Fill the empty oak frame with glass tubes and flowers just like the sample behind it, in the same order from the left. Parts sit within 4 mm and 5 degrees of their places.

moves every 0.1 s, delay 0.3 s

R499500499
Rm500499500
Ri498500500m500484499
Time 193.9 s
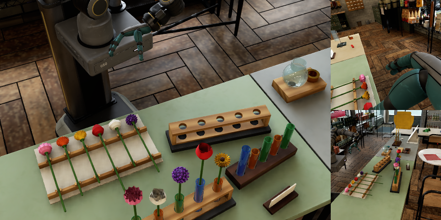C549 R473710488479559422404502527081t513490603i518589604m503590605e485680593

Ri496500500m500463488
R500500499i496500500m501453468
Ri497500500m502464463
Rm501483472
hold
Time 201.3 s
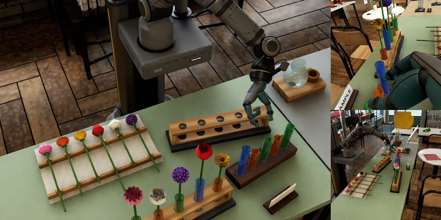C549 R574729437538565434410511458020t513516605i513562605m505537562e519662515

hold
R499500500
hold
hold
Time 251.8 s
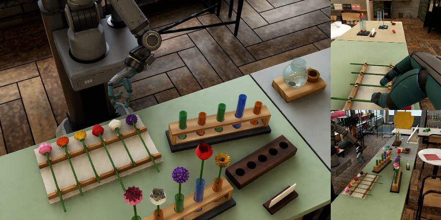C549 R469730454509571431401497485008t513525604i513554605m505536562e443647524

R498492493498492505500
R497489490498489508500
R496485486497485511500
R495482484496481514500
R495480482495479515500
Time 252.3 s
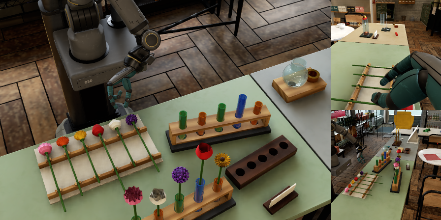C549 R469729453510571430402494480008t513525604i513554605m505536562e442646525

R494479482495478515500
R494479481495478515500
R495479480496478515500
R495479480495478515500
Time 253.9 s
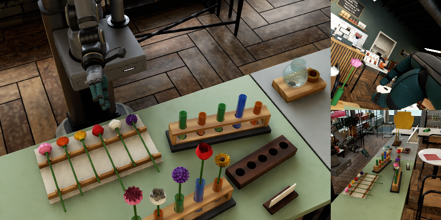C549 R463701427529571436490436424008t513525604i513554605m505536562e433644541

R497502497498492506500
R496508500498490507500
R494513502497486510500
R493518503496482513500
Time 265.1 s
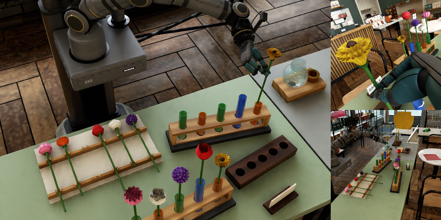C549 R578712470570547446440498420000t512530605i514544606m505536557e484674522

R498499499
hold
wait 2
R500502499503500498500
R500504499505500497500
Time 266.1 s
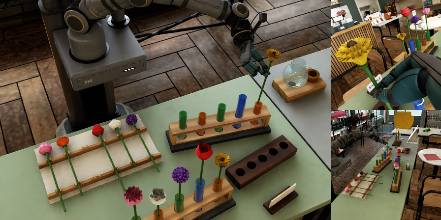C549 R578713469571547448440502420000t512530605i514544606m505536557e484674522

R499505499
R499504500
hold
hold
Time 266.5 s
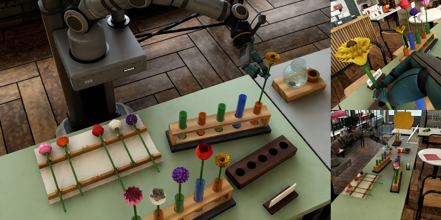C549 R579715469573547450441508420000t512530605i514544606m505536557e484674521

R499499499
hold
hold
R500508500
R501518500
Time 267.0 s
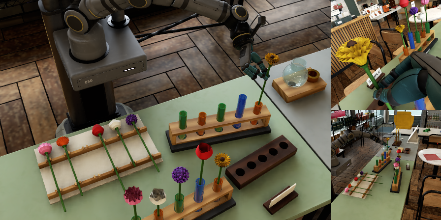C549 R579716470573547450440508420000t512530605i514544606m505536557e484674521

R501528501
R501532501499500500500
R500535500
R500536500
R499531499
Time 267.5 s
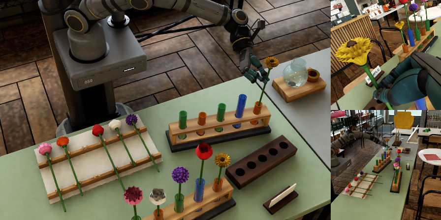C549 R579721470573547450440508420000t512530605i514544606m505536557e485676521

R499524500
R499516500
R499510500
R499506499
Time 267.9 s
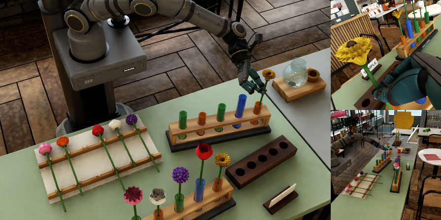C549 R579734470573546450440507420000t512530605i514544606m505536557e488681521

R499503499
R499502499
R499501500
R499501500
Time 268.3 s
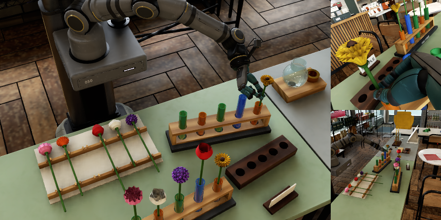C549 R579739470573546450441507420000t512530605i514544606m505536557e489684520

hold
hold
Rt501506498i500497499
Rt500502500i500499500
Rt500499500i500501500
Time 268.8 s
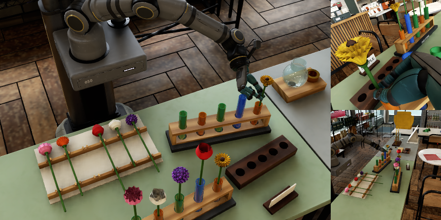C549 R579739470573546450441507420000t513530605i514544606m505536557e489684520

Rt500499500
Rt500498499i500503500
Ri500504501
Rt500496499i499510500m500500501
Rt500493500i498517500m500500503
Rt500495500i499510499m500500504
Rt500499500i499504499m500500502
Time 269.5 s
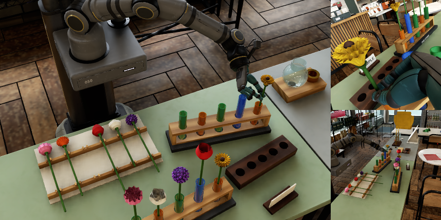C549 R579740470573546450441507420000t513527605i514543606m505536557e489684520

R498499500t500502500m500500502
R492495504m500500502
R484489509i500499500
R476481510498497502500t500501500
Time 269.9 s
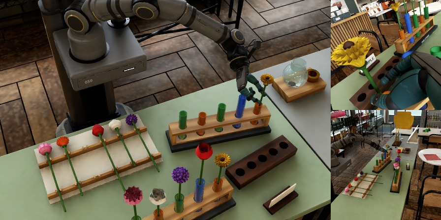C549 R579740470573547450441507420011t513522605i513556605m505536560e489684520

R471476508495494504500
R469473502492490507500
R468472496490488509500
R468472492488486510500
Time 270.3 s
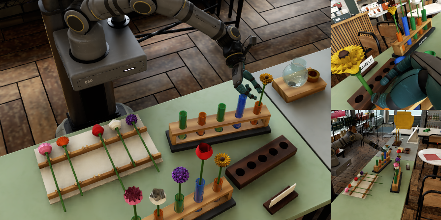C549 R575737473573546450441506419009t513524605i513555605m505536562e486678521

R468472491488485511500
R467473491488485511500
R467474490488485511500
R466476490488486510500
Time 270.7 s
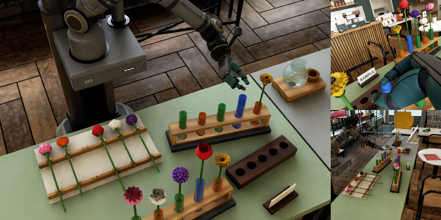C549 R564727473575548455453491412008t513524605i513554605m505536562e476664522

R465478489487486510500
R463481488487485510500
R462485486488485511500
R461491485488485511500
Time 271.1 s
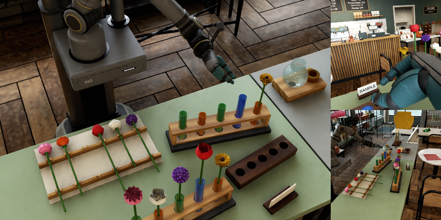C549 R552718470576552462473472408008t513524605i513554605m505536562e463653525

R461498484488486511500
R462505484488486510500
R463511485488485510500
R464515487488485511500
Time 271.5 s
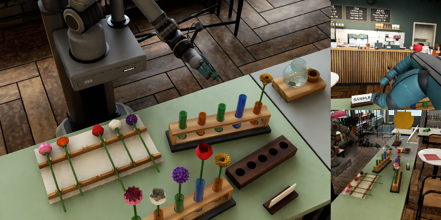C549 R539712466576557468495456410008t513524605i513554605m505536562e450647528

R464517488488485511500
R464518489488485511500
R464520490488484511500
R465520491488484511500
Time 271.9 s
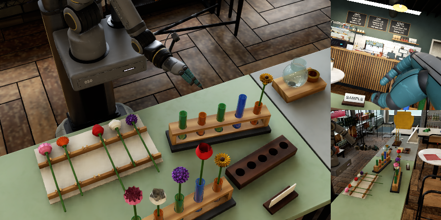C549 R525716461573562472517443419008t513524605i513554605m505536562e444646529

R465520491488485510500
R465520491488485510500
R465520491488485510500
R465520492488484511500
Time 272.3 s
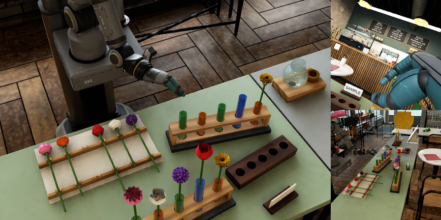C549 R511723457569569476542435436008t513524605i513554605m505536562e442647523

R465520492488485511500
R465520492488485511500
R465521492488485511500
R465521492488485511500
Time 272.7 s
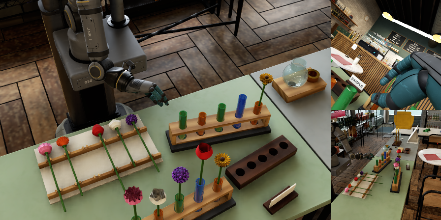C549 R499730454565573477558434453008t513524605i513554605m505536562e442649517

R465521492488485511500
R465520492488485510500
R465520492488485510500e500514478
R465521492488485510500
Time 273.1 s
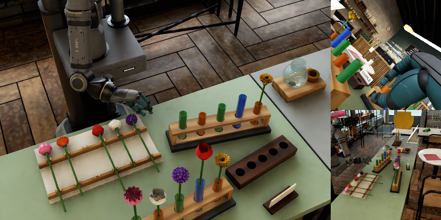C549 R487737452559578477574437475008t513524605i513554605m505536562e441652509

R465521493488485511500
R465521493488485511500
R465521493488485511500
R466522493487485511500
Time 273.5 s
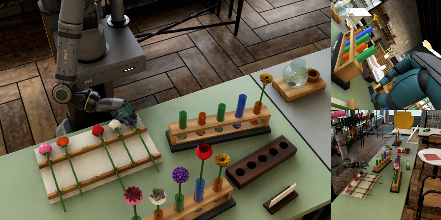C549 R474745449553581475584445499008t513524605i513554605m505536562e441657501

R466521493488486510500
R470519494489487509500
R475515495491489508500
R482511497494493506500
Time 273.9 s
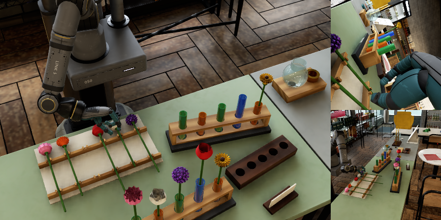C549 R461753447547584472588459523008t513524605i513554605m505536562e439663494

R488507498496496504500
R494503499498498502500
R498501499
hold
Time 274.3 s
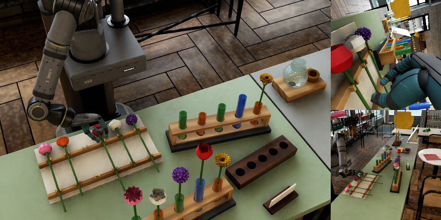C549 R451759445542585468587471540008t513524605i513554605m505536562e438667490

hold
hold
hold
R501500500
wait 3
R504505498
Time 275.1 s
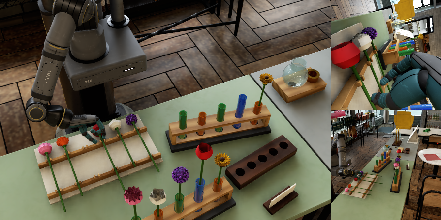C549 R450760444542585467587473542008t513524605i513554605m505536562e437668490

R507511496
R510517493
R510518492500500501500
R508516493
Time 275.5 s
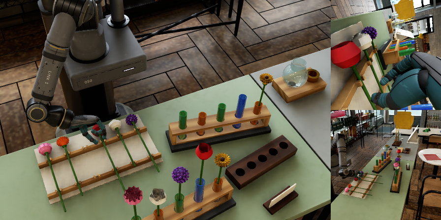C549 R451762444542585467587473542008t513524605i513554605m505536562e438669489

R506511496
R503506498499500500500
hold
hold
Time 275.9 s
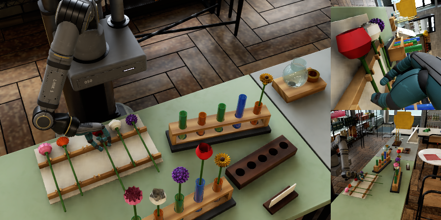C549 R454767442541585468587474542008t513524605i513554605m505536562e439672486

R500500500t500503500i500498500
Rt500505500i500496500
Rt500505500
Rt500505500i500496500
Rt500505500i501496500
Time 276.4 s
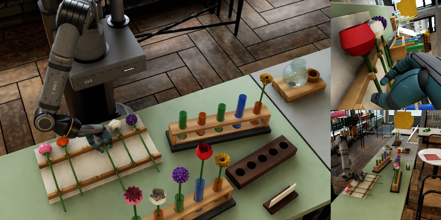C549 R455768441541585467587474542007t513526605i513553605m505536562e439673486

Rt500505500i501496500
Rt500506500i501495500
Rt500500499
Rt500505498i500497499
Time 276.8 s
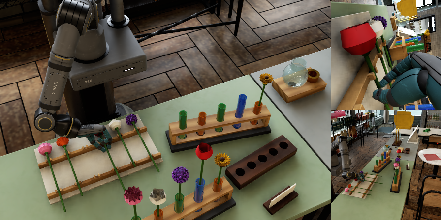C549 R455768441541585467587474542000t513531605i513549605m505536562e439673486

Rt500506498i500496498m500500498
Rt500508498i500496498m500500497
hold
Ri501495499m500500497
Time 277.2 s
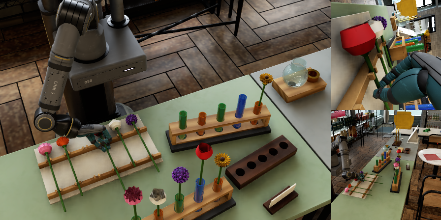C549 R455768441541585467587474542000t513532605i514547606m505536562e439673486

hold
hold
hold
R501489500
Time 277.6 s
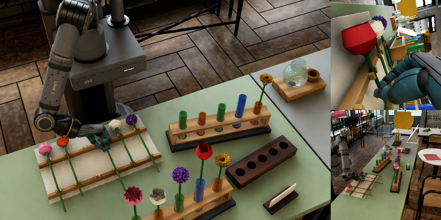C549 R455768441541585467587474542000t513533605i513547605m505536559e439673486

R502478500501500500500
R508469501503503497500
R515468503506507495500
R523469505509511491500
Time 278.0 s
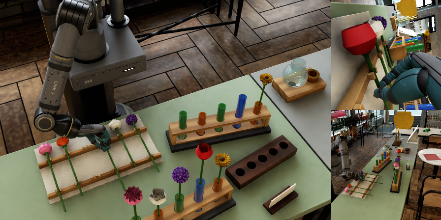C549 R455767441541585467587474542000t513533605i514547606m505536558e439673486

R529471507511514490500
R531474507512515488500
R532475507512515488500
R532475507512515488500t502505498m500500499
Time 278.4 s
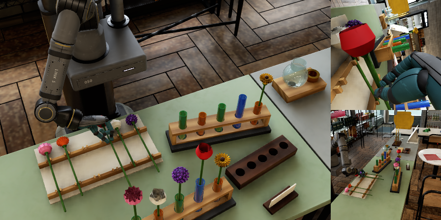C549 R461755443544584469588465531000t512533605i514547606m505536558e440664493

R531474507512516488500
R532474507513516488500
R532475507513516488500
R532475508512515488500
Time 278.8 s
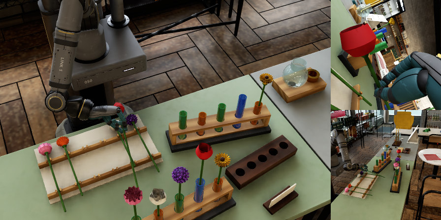C549 R471747445550582472587451511000t512533605i514547606m505536558e441659498

R531475508512515489500
R531475508512515489500
R532475507512515488500
R532475507512516488500
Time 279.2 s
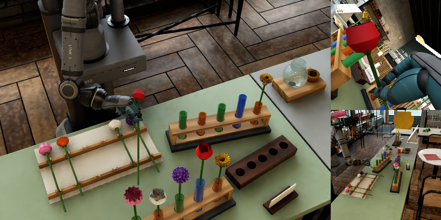C549 R483738448556579475578439486000t513533604i514547606m505537557e441654506

R532475507512516488500
R532474508512516489500
R532475508512515488500
R532475508512515488500
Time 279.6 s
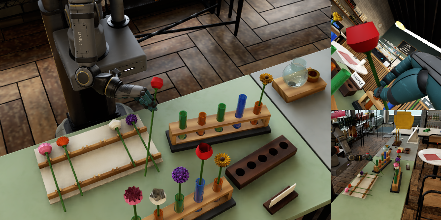C549 R495729450562574475564433463000t513533604i514547606m505537557e441649515

R532475507512516488500
R532474507512516489500
R532474508512516489500t500505499
R532475508512516488500
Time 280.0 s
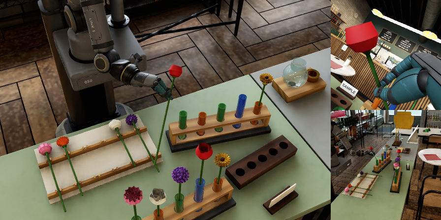C549 R507720453568568473545432442000t513533604i514547606m505537557e440646524

R532475507512516488500
R532475507513516488500
R532474507513516488500
R532474508512516488500
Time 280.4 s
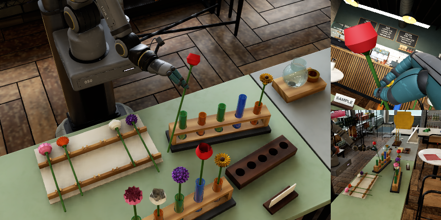C549 R518710456571563469522438425000t513533605i514547606m505536557e440645531

R532475508512516488500
R531476508513516488500
R531476507513516488500
R531475507513516488500
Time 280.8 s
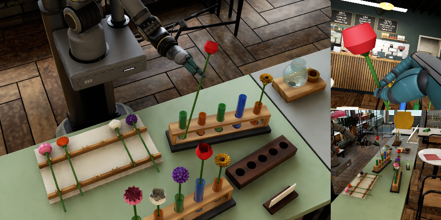C549 R530701458574557464498449414000t513533605i514547606m505536557e441645533

R532475508512516488500
R532475508512516489500
R532476508513515489500
R532476507513515488500
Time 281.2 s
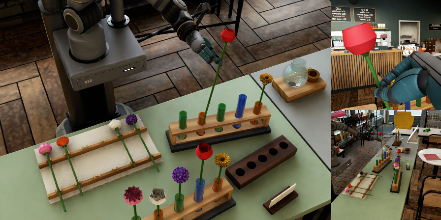C549 R542692461574552458474464410000t513533605i514547606m505536557e447646531

R530477507512515488500
R526481506510513490500
R521487505508510493500
R514498503
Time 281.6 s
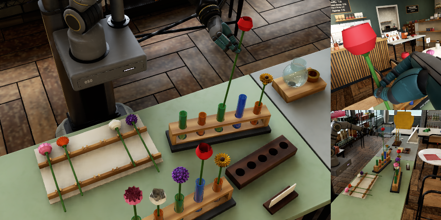C549 R555682464572549451451486414000t513533605i514547606m505536557e460651527

R508506501
R503507500500500499500
R500504499500500499500
hold
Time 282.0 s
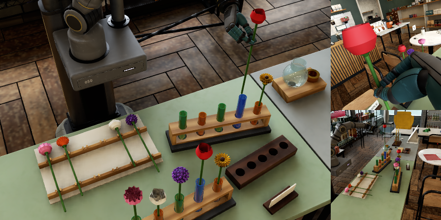C549 R563679466570548447441497419000t513533605i514547606m505536557e467656525

hold
hold
hold
hold
